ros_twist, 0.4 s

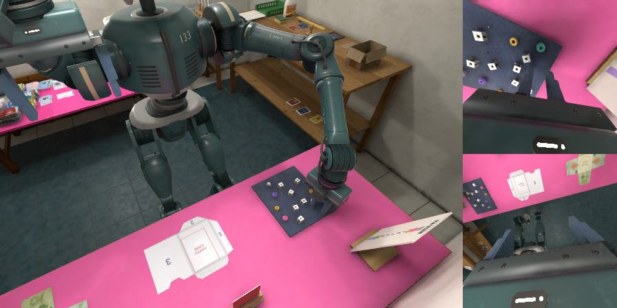R 416 -220 487, 0 0 -100, 0 -100 0, 110. L 579 248 44, 1 0 -100, 98 19 1, 26. Base. Camera 817 -159 702, -61 31 -73, 47 88 -3

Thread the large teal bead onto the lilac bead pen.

right_twist: {linear: {x: 0.000, y: 0.000, z: 0.000}, angular: {x: 0.00, y: 0.00, z: 0.00}}
right_gripper: {position: 0.110}
left_twist: {linear: {x: -0.005, y: 0.012, z: -0.001}, angular: {x: 0.02, y: 0.01, z: -0.41}}
left_gripper: {position: 0.026}
cmd_vel: {linear: {x: 0.000, y: 0.000}, angular: {z: 0.000}}
